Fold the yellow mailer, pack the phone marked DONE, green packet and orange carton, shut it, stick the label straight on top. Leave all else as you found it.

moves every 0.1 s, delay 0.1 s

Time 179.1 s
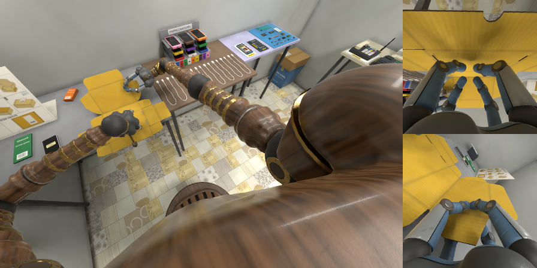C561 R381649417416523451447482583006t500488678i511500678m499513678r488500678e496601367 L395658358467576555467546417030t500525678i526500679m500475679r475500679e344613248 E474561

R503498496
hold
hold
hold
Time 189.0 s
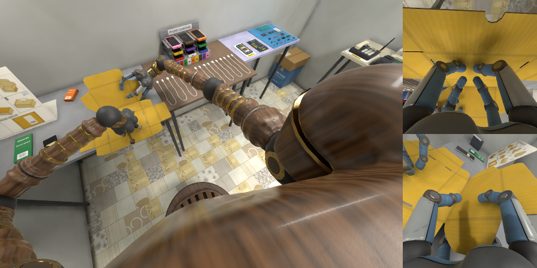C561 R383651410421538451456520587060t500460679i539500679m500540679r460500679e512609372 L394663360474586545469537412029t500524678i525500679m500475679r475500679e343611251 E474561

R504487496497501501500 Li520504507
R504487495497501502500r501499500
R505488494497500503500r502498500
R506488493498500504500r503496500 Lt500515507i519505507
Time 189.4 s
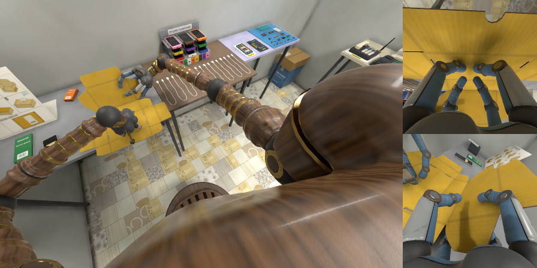C561 R385646408420535451456523587060t500460679i540499679m500540679r458503679e517611373 L394663360475586545469537412029t500524678i525500679m500475679r475500679e343611251 E474561

R506489491499500504500i500502500r503495499e513506501
R507490489499499504500i500503500r504494499
R507491489500499504500r504493498 Lt500515506
R507493488501499503500i500504500r505492499
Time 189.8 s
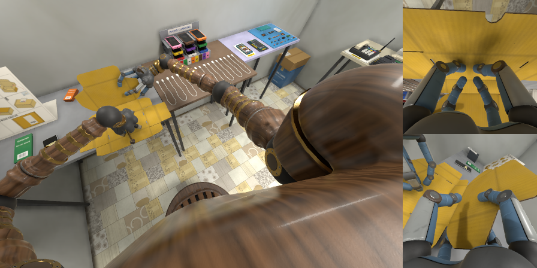C561 R387641405419530450454520586060t500460679i541498679m500540679r459506679e523614373 L394663360474586545470537412029t500523678i525499679m500475679r475500679e343611251 E474561

R507494487501499503500i499505500r504491499
R507496487501499503500r504490499 Lt500515506
R507497487502499503500i498505499
R507498486502500503500i497505499r503485499
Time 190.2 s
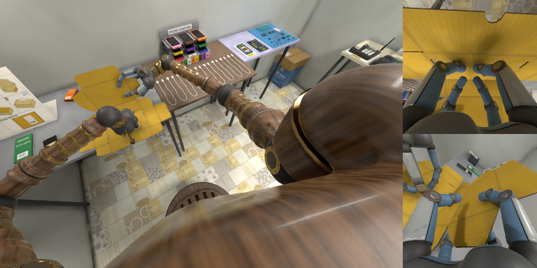C561 R390638400418528450451513586060t500460679i542499680m500540679r461508679e529619372 L394663360474586545470537412029t500523678i525499679m500475679r475500679e343611251 E474561

R508499485501500503500r502484499
R507500486501499503500i495505498r501483499 Li519506507
R504501491i494505498r499485499
R502502496i493505498r498484500 Li519506506
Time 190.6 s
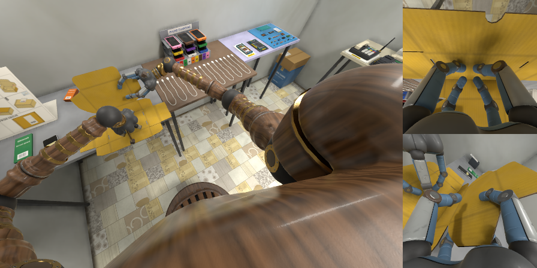C561 R392637396417526450450506586060t500460679i543499680m500540679r464504678e535624370 L394663360474586545470537412029t500523678i525499679m500475679r475500679e343611251 E474561

R501503498i493505498r497484500
Ri492505497r496484500 Li518507506
Rr495486500
Ri492504497
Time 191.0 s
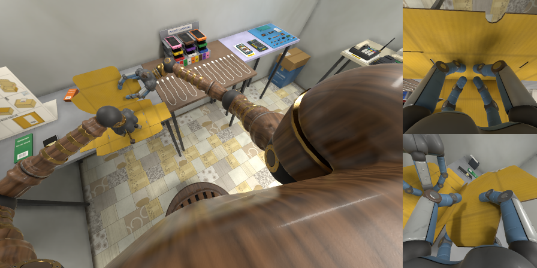C561 R393637395417525450450506586060t500460679i541501679m500540679r464498677e536624370 L394663360474586545470537412029t500523678i525499679m500475679r475500679e343611251 E474561

Rr494489501
Ri494503498r494490501
Ri495502498r494492502
Lt500515505
R501503498r495494502 Li518508506
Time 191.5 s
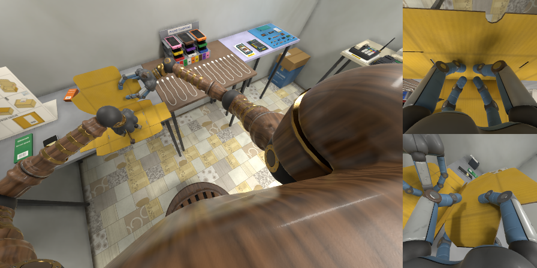C561 R393637395417525450450507586060t500460679i538502678m500540679r461496678e536624369 L394663360474586545470537412029t500523678i525499679m500475679r475500679e343611251 E474561

R503505495500500499500i496501499
R504507492r496495501e505501500 Lt500514506
R505509491500499498500i498501500r497496500e505502499
R505510490i498501500e503504498 Lt500513506
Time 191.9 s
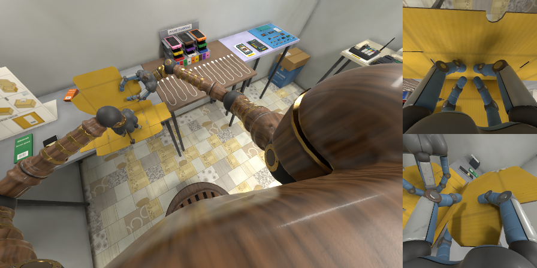C561 R394639394417526450450506586060t500460679i537501678m500540679r459497679e537625369 L394663360474586545469537412030t500524678i525500679m500475679r475500679e343612251 E474561

R505510489500499499500i499501500r497495500
R505509490502498499500 Li517507507
R505509489503498499500i499501500r497495501
R504509489504498499500
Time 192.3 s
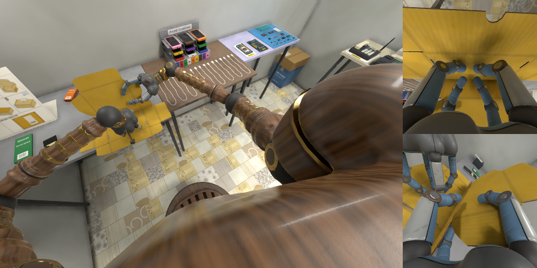C561 R396642390418528450448504586060t500460679i538501678m500540679r460499679e540627368 L394663360474586545469537412029t500524678i525500679m500475679r475500679e343612251 E474561

R504509489504498500500i500501500 Lt500513506
R504510489504498500500r495495501
R504511489505498500500r494495501
R503511489505498501500i500501500r492495502 Lt500512506
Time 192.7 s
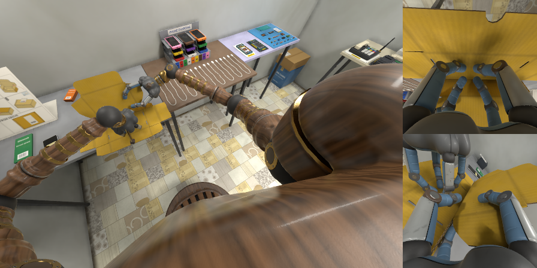C561 R398644386419531450446496584060t500460679i539500679m500540679r464500678e543629367 L394663360474586545469537412029t500524678i525500679m500475679r475500679e343612251 E474561

R503511489504499501500
R503510489503499500500i500501500r490494502
R503511490503500500500e506506496
R502510491502501500500r488493503e506505496 Li517508506
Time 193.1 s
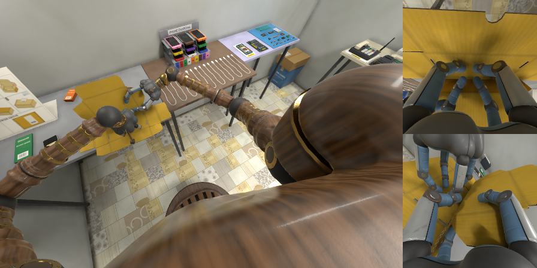C561 R400647383420533451445488582060t500460679i539499679m500540679r465501678e545632365 L394663360474586545469537412029t500523678i525499679m500475679r475500679e343612251 E474561

R501508494r487493503e503504497
R500507496r486493503
Rt500497501r485493503 Lm500499500
Ri501504500r485492503
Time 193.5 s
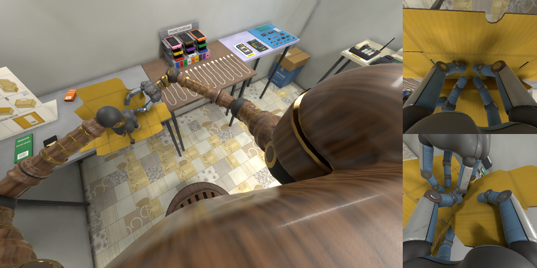C561 R400648382419534452445486582058t500462678i539498679m500540679r464501678e547632365 L394663360474586545469537412027t500523678i525499679m500476679r475500679e343612251 E474561

R499505499t500496501r484492503 Li517509506
R494500514493502499500r483492503
R489495530488504500500t500496501i502504501 Lm501498500
R490497532493503503500t500499500r486494502 Lt500513505
R494502525502501507500t500501500i500502500
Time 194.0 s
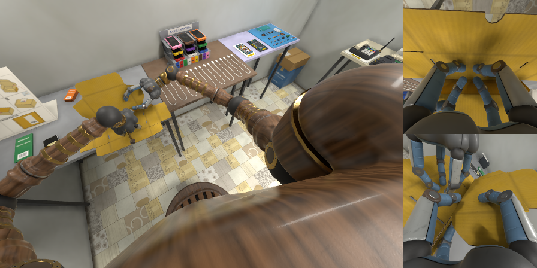C561 R398646388418531451447493584062t500459679i541501679m500540679r455497680e542630366 L394663360474586545470537412028t500523678i525499679m500475679r475500679e343612252 E474561

R499504517509500509500i499499500r498498500e494502498
R503504511513500509500i499498500r505502500e500504497 Lt500513505
R509502511513499509500t500501500r510502499e504504497 Li516509505m499500500
R515500512512499508500r511505499
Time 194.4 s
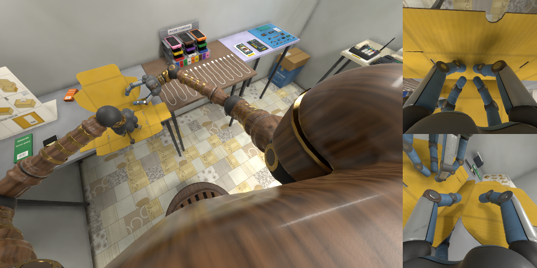C561 R397647396415526453448477582061t500460679i540502679m500540679r449494681e539630366 L394663360474586545469537412029t500524678i525500679m501475679r475500679e343611251 E474561

R525499516508499505500i500499500r508505498
R533496518504499502500
R538495518503500502500
R537495513504499502500e521499500 L499511501t500506504i508506504m500502500r502500500
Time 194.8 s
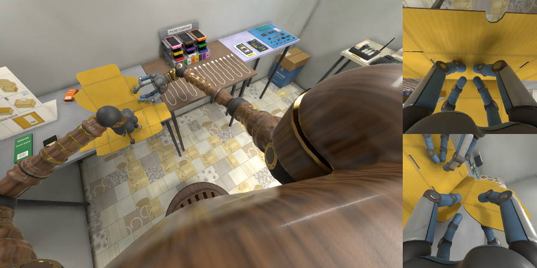C561 R407646403414524455449462578060t500460679i540500679m500540679r459500679e545632365 L394663360474586545470537412029t500524678i525500679m500475679r475500679e343611251 E474561

R530497505507498503500e519500499 L499505500500502500500t500499502i498502501m500504500r504500500
R522498497510497504500 L499498500499503500500t500497501i496501500
R516499489513496506500 L498494501499503499500t500496500i494500499m500505500r505500500
R512499484515496507500 L497491502498503499500t500495499i494499499m500505500r504500500
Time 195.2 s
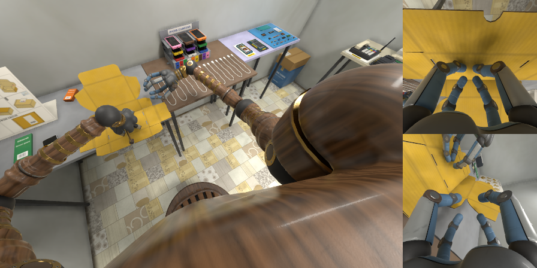C561 R421644406413524456450452572060t500460679i540500679m500540679r460500679e555634362 L394662359476586544468535412025t500522679i524501680m500477679r478500679e343610251 E474561

R511499482516496507500 L497493501496501498500t500490495i486499493m500513493r513500493
R511500482516496508500 L498497502494500497500t500499500i499500500m500501500r501500500
R510501483515496508500e509512487 L497499504494500497500t500497498i494500497m500506497r506500497
R510502483515496507500 L496499505494500497500t500492496i487500493m500513493r513500493
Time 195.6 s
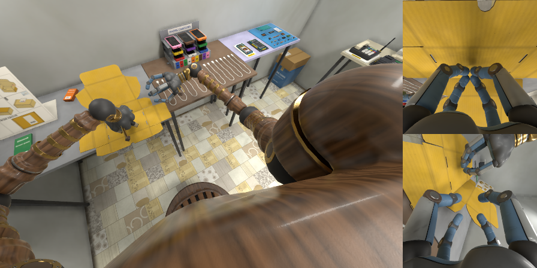C561 R426644399413525457453430555060t500460679i540500679m500540679r460500679e560641355 L393660360480590539467531411008t500514676i513500675m500487675r487500675e342608253 E474561

R510502483516496507500 L496499505494500497500t500501501i501500501m500499501r499500501
R510500482516496507500 L497499504494500497500t500497499i495500498m500505498r505500498
R511500482515496507500 L497499504494500497500t500505502i506500503m500494503r494500503
R511501483515496508500 L496499504493500497500t500503502i505500503m500495503r495500503
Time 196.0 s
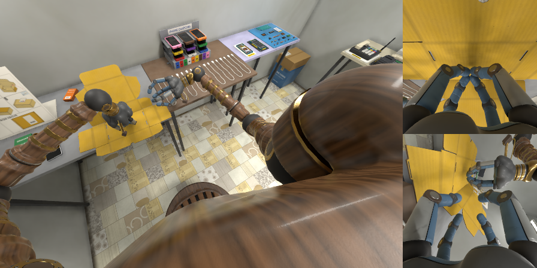C561 R430645392412525459460415533060t500460679i540500679m500540679r460500679e565647348 L391660362484594530468524408008t500514677i513500676m500487676r487500676e343605257 E474561

R510501483515496508500e506510485 L496499504493500497500
R510501483515496507500 L497499504494500497500
R511501483516496507500 L497499504494500497500
R510501483516496507500 L497499504494500496500e503494512
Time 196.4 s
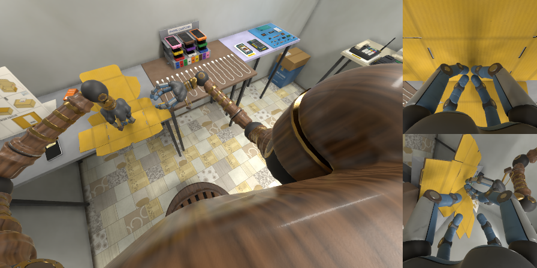C561 R435645385412524460470405510060t500460679i540500679m500540679r460500679e568652340 L389660364489597521469516406015t500517679i517500679m500483679r483500679e343603261 E474561

R510501483515496507500 L496499504494500497500e503492513
R510501482515496507500 L495499504494500497500
R510501482516496507500 L497500504494500497500
R510500483516496507500 L497500504494500497500
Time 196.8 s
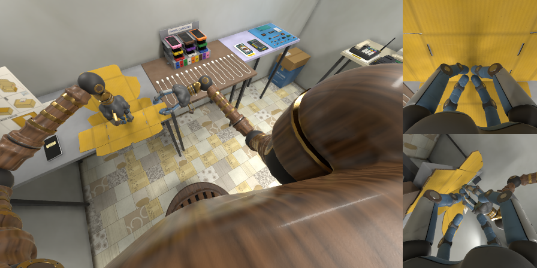C561 R440646377411523461481403485060t500460679i540500679m500540679r460500679e569658330 L388660366494599511470509405015t500517679i517500679m500483679r483500679e344600266 E474561

R511500483515496507500 L496500504494500497500
R510501483515496507500e501508483 L496501505495500497500
R510501483516495507500 L497506504497500498500
R511501483516495507500 L498511503498500500500
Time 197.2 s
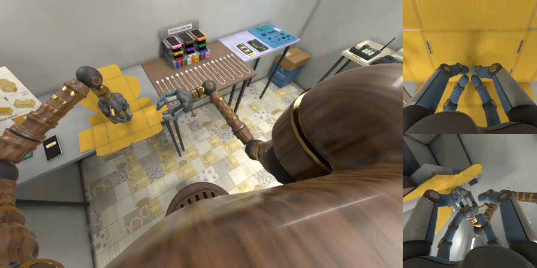C561 R444646370410523462494408461060t500460679i540500679m500540679r460500679e569663320 L386660368499600502470502405015t500517679i517500679m500483679r483500679e346599271 E474561

R510503482515496507500 L499509502
R509505483514497507500 L500505500
R507510484512496506500 L501503499
R506516485510497505500t500503500i497500500m500497500r502500500 L501503499
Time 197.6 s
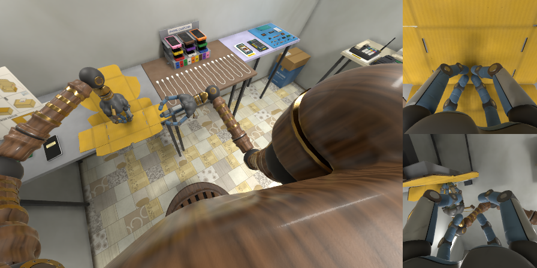C561 R448648363410521462506420440060t500460679i540500679m500540679r460500679e566669308 L385664369500600500470500405015t500517679i517500679m500483679r483500679e348600272 E474561

R504524486508498503500t500505500i494500500m500494500r505500500e484509474 L500503499
R501530488506498502500t500505500e480508475 L500503499
R499533490504498501500t500505500i494500500m500494500r505500500e475506476 L500504500t500501500
R498532491502499500500r505500500 L500505500i501500500
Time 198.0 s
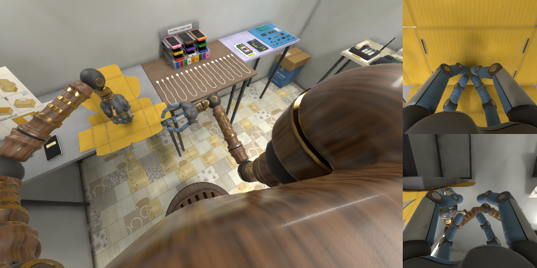C561 R450658358410520462514429431052t500465679i536500679m500536679r463500679e556673294 L385665370500600500470500405015t500517679i517500679m500482679r483500679e348601273 E474561

R498529493501499499500t500505498i492500497m500492497r507500498 L500506499r499499500
R498518495t500501500i499500500m500499500r502500500 L500506499
R500507496 Lt500501501i501499501
R502501498m500502501r499500501 L500506499500500500500m500499501
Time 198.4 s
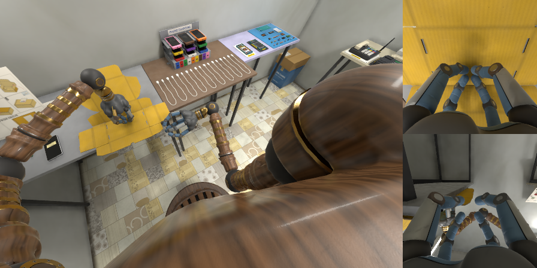C561 R449669356410520461515431429041t500469678i529500678m500529678r469500678e542675285 L386665370500600500470500405015t500517678i517500678m500483678r483500678e348601273 E474561

Ri501500500 Lr499499501
hold
Li502500501
R501499498 Lm501498501r498500501
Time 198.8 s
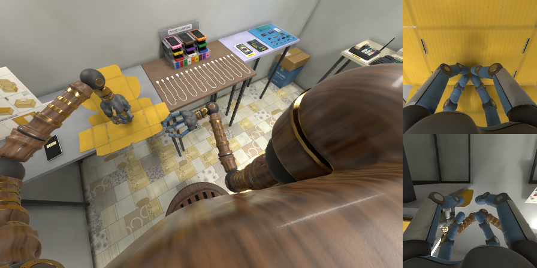C561 R449670355410521461515431429044t500468679i531500679m500531679r468500679e541675285 L385665370500600500470500405015t500517678i517500678m500483678r483500678e348601273 E474561

hold
R501499498 Lt500502501
Lt500502502i502499502
hold
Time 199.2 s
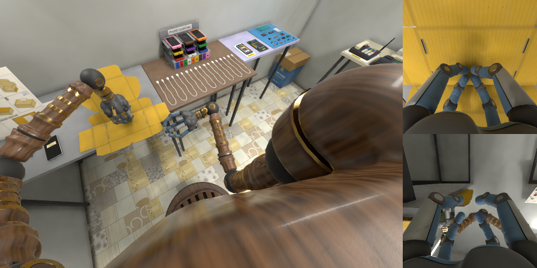C561 R449670355410521461514431429044t500468679i531500679m500531679r468500679e540675284 L385665370500600500470500405015t500517678i517500678m500483678r483500678e348601273 E474561

Lt500503502
Li503500502
R497500498500499500500t500505500i495500500m500495500r505500500
R492500495500498500500 L501508500t500504502r498500502
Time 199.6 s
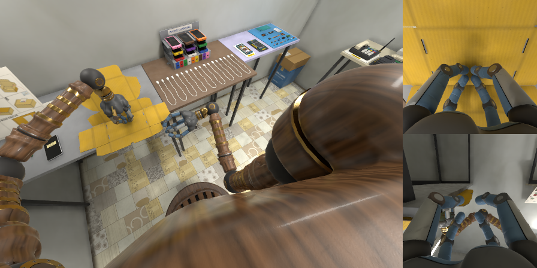C561 R449669355410521461515431429044t500468679i531500679m500531679r468500679e540675284 L385665370500600500470500405015t500517679i517500679m500482679r482500679e348601273 E474561

R489500493500497501500t500506500m500495500r505500500e520500512
R487500493500497501500t500505500i495500500m500495500r505500500e520499515 L500509499m500498502
R486499493500497500500t500506497i491500496m500491496r509500496e520498518 L500510499t500504502i504500502
R484499492500497500500t500502500i498500500m500498500r502500500e516497518 L500511499
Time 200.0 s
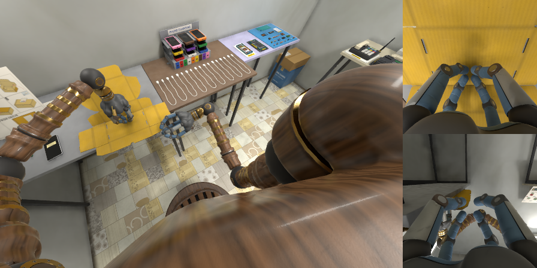C561 R444670352412521457518431430031t500475679i526500679m500525679r474500679e548674289 L385665370500600500470500405015t500517679i517500679m501482679r483500679e348601273 E474561

R476499489500497500500i500500501r501500500e512496519 L500512499
R466498484500496500500i502500502r498500502 Lt500504502
R463496482499497499500 Li504499502r497499501
R467494485496499498500 Lm499497501
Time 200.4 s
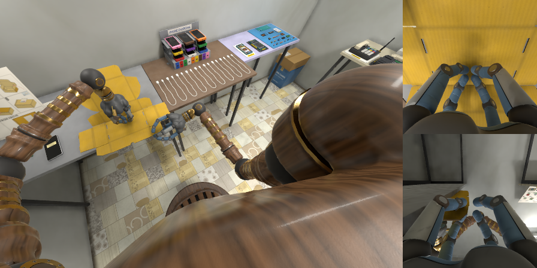C561 R431669346415521451522431432028t500476679i524500679m500524679r476500679e554673299 L385665370500600500470500405015t500517679i517501679m501483679r483501679e347601273 E474561

R477492490492502496500
R488489496488504493500 Li505499502
R495487501486505492500 Lt500505502
R497487503485505491500e504497511 Li505499502
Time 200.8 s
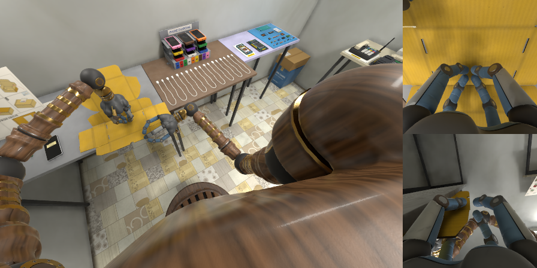C561 R423665343416522450514420442029t500476679i524500679m500524679r476500679e554671306 L385665370500600500470500405015t500517679i517500679m500482679r483500679e348601273 E474561

R497487503484505491500t500501499e504496512
R496487504485506491500e503496511
R496487505485506492500t500503498 Lm499497502r497499502
R496488506485506492500t500504498
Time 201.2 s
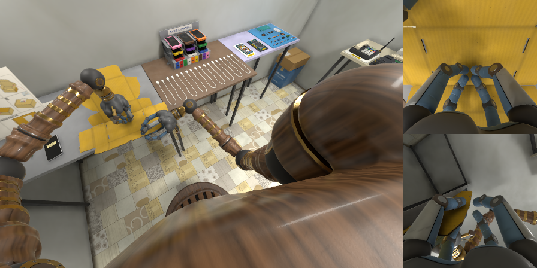C561 R421660344416523452496408462031t500473680i524500679m500524679r476500679e556670310 L385665370500600500470500405015t500517678i517500678m500483678r483500679e347601273 E474561

R496489508485506492500t500505498
R495489509485506492500t500506498 Lt500505503i505498503m498496502
R495490509485505492500 Lr496498502
R495490510485505491500t500506498 Li506498503
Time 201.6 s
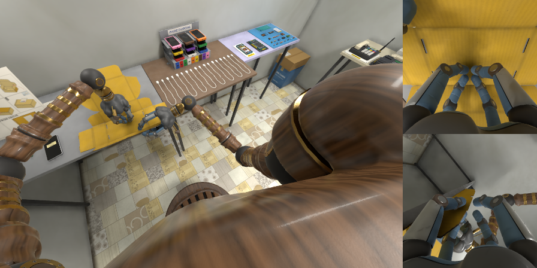C561 R419656347415524453481403486031t500474680i524500679m500524679r476500679e556668315 L385665370500600500470500405015t500517678i517500678m500483679r483500679e347601273 E474561

R494491511485506491500t500507497e502492520
R494492512485506491500e502491520
R494492513485506491500t500507497e500491520 Lt500506503
R493492514485506491500e499490520
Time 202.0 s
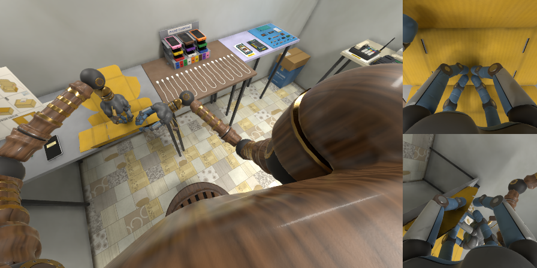C561 R417652352415526454466407510030t500474680i524500679m500524679r476500679e557664323 L385665370500600500470500405015t500517678i517500678m500482679r483500679e347601273 E474561

R492494515486505491500t500508496
R491496518487505490500
R490499520488506489500 Li507498503
R490501521491505489500
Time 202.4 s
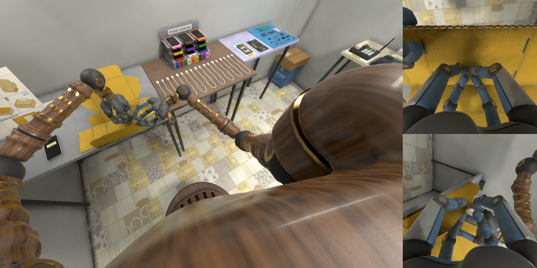C561 R413651358416530455453418532028t500476679i524500679m500524679r476500679e555659333 L385665370500600500470500405015t500517678i517500678m500482679r483500679e347601273 E474561

R491503520494504491500t500507497 Lm497496502
R492506517497503493500
R493508514498503494500t500505498 Lt500507503
R494508514499503495500t500503499
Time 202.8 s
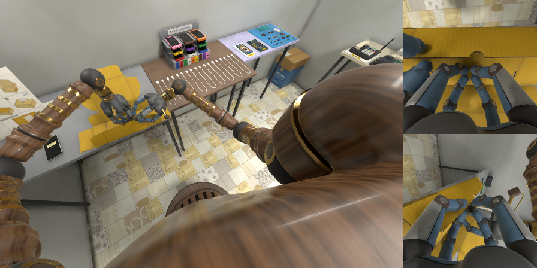C561 R409653366418537456445428542025t500480677i524500679m500524679r476500679e552653343 L385665370500600500470500405015t500517678i517500678m500482679r483500679e347601273 E474561

R495507510500502496500t500501499 Lt500507504
Lm497496503
Rt500499500 Li507498504r496498503
R499504504
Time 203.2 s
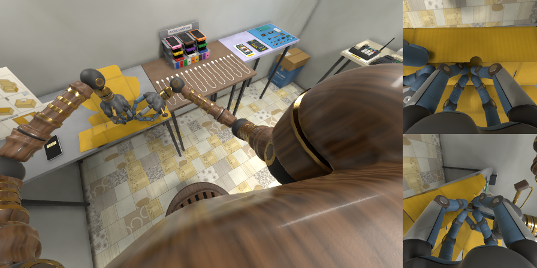C561 R407654368419540456442432544023t500480677i524500679m500522678r476500679e550651346 L385665370500600501470501405015t500517679i518500679m500482679r482500679e347601273 E474561

Rt500499501m500503501 L501512499
R503499498502500503500t500498501e505503497 Lm497496502
R509492486503499507500m500503502 Lt500508503r495498502
R515488476502499508500t500497502m500502501
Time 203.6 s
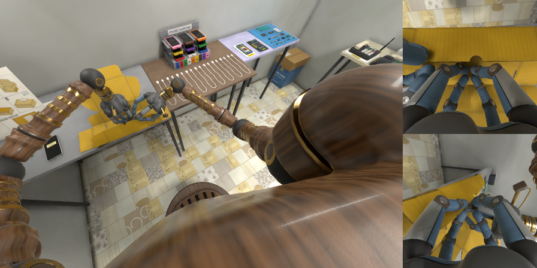C561 R408653367418538457444429543025t500479677i524500679m500524679r476500679e552651346 L385664370500600501470501405015t500517679i518500679m500483679r483500679e348601273 E474561

R519489472499499506500t500497502m500499500 Li507498503
R521486479498500503500t500497502
R522480490498500501500t500498501 Lm497495502
R521479499498501500500t500501500i495500500m500494500r505500500e512499499 L501506497t500514504i514498503m497489502r490497502
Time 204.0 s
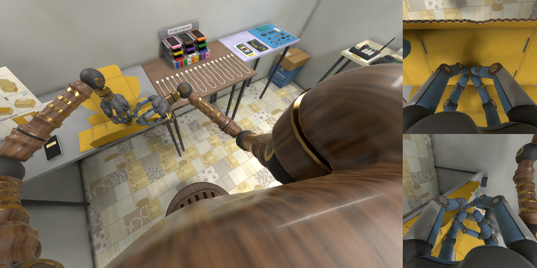C561 R417646357416531457450426545029t500476680i524500679m500524679r476500679e557659333 L385664370500600501470501405015t500518679i517500679m500483679r482500679e347601273 E474561

R519486502498502498500 L502495494t500521503i521498502m497482501r482497501e497496498
R519491502498503497500t500502499i495500500m500494500r506500500 L503490490t500528502i528499501m498475500r475498500e495494495
R519493501498504496500t500502499i499500499m500498499r502500499 L504491486t500517499i515501499m501486499r486501499
R518494502498505496500t500509496i489500494m500488494r511500494 L505495484t500500497i502501498m502496499r496502499
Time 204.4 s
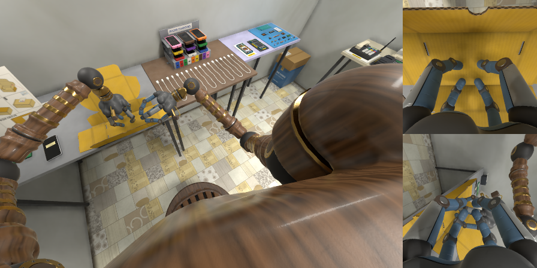C562 R426641358415533460449429549022t500477679i519500679m500519679r481500679e563659330 L386662366500600500470500405057t500541681i538498680m497465679r464498679e347599270 E474561

R518496503498505496500t500502500i498500500m500498500r503500500 L504498484t500492498i494502499m503503500r503502500
R518497503498504496500t500504501i498500501m500499501 L504499485t500492499
R517496503497504496500t500501502 L505499485
R517496503497505495500t500505497i493500496m500492496r507500496 L506501483500499500500t500498500
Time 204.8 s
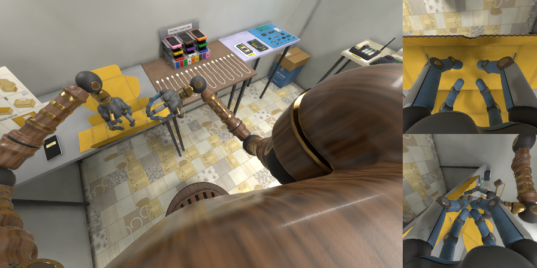C561 R433639360414537465449434556014t500482679i516500678m500515679r485500679e566661327 L388661360500600501470501405052t500536679i536500679m500464679r464500679e345601266 E474561

R517497501498505495500t500514491i479500487m500479487r521500487 L510505478i499500500
R516498500499504496500t500500501i501500501m500501501r499500501 L512506477499499500500e498507489
R515500498499503496500 L513503481499498500500e499505493
R514502496500502496500t500497503r495501503 L513501484500497500500e500505495
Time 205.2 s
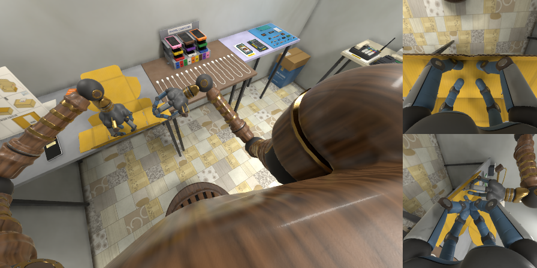C561 R440638361414542470449439561006t500486677i512499677m500512677r488499677e569662325 L392663351500600501472501404050t500535679i534500679m500465679r465500679e343604260 E474561

R513505495501502495500 L513501486500497500500i501500500
R511506493501502495500m500501500 L512500487
R510508490502501495500e505501493 L510500489499499499500
R510510488502500495500e505502492 L496499496
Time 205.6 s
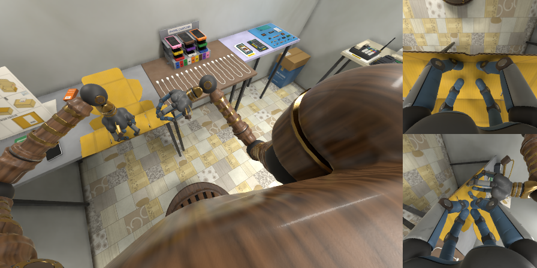C561 R446641359416548474447442562011t500484679i515500679m500515679r485500679e571663321 L398663346500600501475501403050t500534679i534500679m500465679r465500679e343606258 E474561

R510512487503499495500e502504490 L475498506
R508512486503499495500e501505489 L465499509
R508512486503499495500e501504489 L470502505
R509512486503499495500e501504489 L482505501
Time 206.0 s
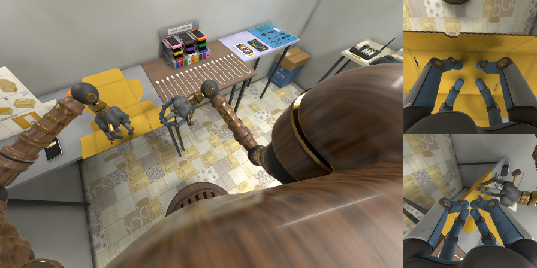C561 R450646353420555476443443560012t500484679i515500679m500515679r485500679e572665315 L387663348501600500476500403050t500534679i535500679m500465679r465500679e342605255 E474561

R509512486503500495500e501504489 L493507499
R509512485503500495500e501503489 L499507499
R509513486503499495500e502502490 L500510499t500501500
R507511490502499495500e502501494 L500511499
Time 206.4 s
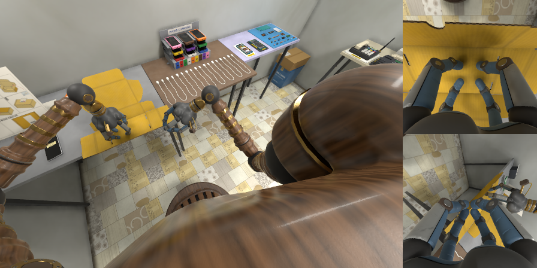C561 R453652348424561479439444557012t500484679i515500679m500515679r485500679e572668308 L384665348500600500476500403050t500534679i535500679m501465679r466499679e340605254 E474561

R503505495 Lm499501500r499501500
L500511499
Lt500501501r499501501
Lr500501500
